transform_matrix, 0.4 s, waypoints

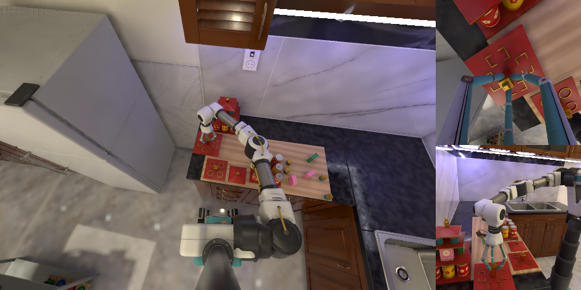R 633 87 78, 0 0 -100, -94 -34 0, 22, tips 0 -17 199, 11 6 199, -19 12 199. Base. Camera 43 -2 1136, 46 1 -89, 2 -100 0
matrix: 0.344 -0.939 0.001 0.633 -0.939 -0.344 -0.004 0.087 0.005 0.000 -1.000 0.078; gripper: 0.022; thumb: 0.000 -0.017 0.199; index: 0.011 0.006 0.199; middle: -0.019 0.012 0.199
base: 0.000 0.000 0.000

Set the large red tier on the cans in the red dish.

matrix: 0.344 -0.939 0.001 0.632 -0.939 -0.344 -0.004 0.085 0.004 0.000 -1.000 0.100; gripper: 0.006; thumb: 0.000 -0.008 0.196; index: 0.000 0.000 0.195; middle: -0.007 0.003 0.195
